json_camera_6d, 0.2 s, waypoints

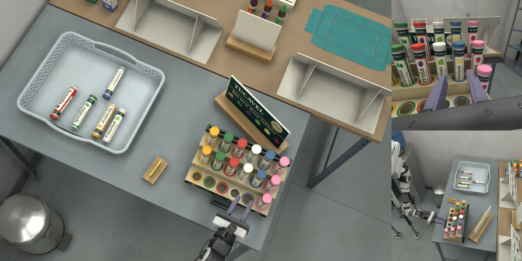R 159 237 1492, 49 -74 47, 87 38 -31, 35. Base. Camera 2494, 7 -37 -93
{"arm": {"position": [0.159, 0.237, 1.492], "rotation": [-0.044, -0.560, -0.827, 0.872, 0.382, -0.305], "gripper": 0.035}, "base": [0.000, 0.000, 0.000]}

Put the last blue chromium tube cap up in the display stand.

{"arm": {"position": [0.116, 0.203, 1.476], "rotation": [-0.200, -0.594, -0.779, 0.889, 0.224, -0.399], "gripper": 0.035}, "base": [0.000, 0.000, 0.000]}
